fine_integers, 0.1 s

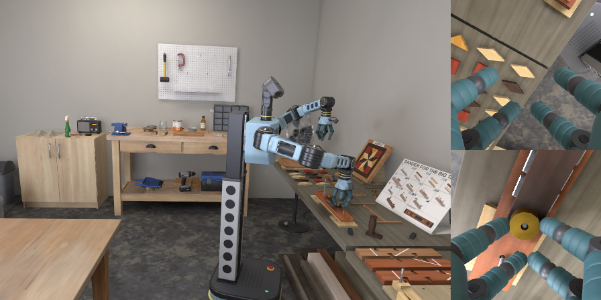R 485 -150 74, 0 0 -100, 73 68 0, 25, tips 19 -21 131, 19 20 131, -19 9 130, -19 -6 131. L 394 250 347, 0 -1 -100, -69 -73 0, 48, tips 19 32 131, 19 -32 131, -19 -13 131, -19 12 131. Base. Camera 235 -1767 660, -22 95 -21, 97 23 4
48541,-15038,7409,12519,28813,-57,2469,1882,-2088,13065,1857,2000,13084,-1857,919,13020,-1857,-644,13052,39355,25049,34701,29155,-11574,59,4785,1852,3207,13083,1857,-3198,13075,-1857,-1260,13064,-1857,1250,13098,0,0,0

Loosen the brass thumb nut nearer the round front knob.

48523,-15048,7359,12528,28828,-60,4129,1882,-3088,13065,1857,2700,13084,-1857,2331,13034,-1857,-2444,13052,39356,25051,34698,29146,-11569,65,4816,1852,3206,13064,1857,-3224,13078,-1857,-1304,13057,-1857,1318,13034,-4,5,3
